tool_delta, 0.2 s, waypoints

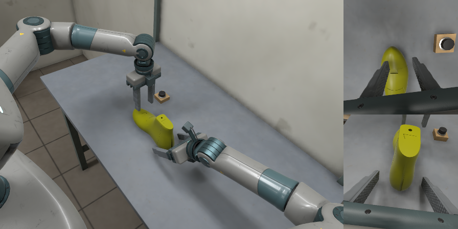R 49 770 578, -45 66 60, 80 0 60, 104. L -53 736 746, 1 100 -1, 71 0 71, 56. Base. Camera 803, 6 73 68, 100 -8 0

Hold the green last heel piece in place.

R499500505500500500460 L512561489500501453500 B500500500
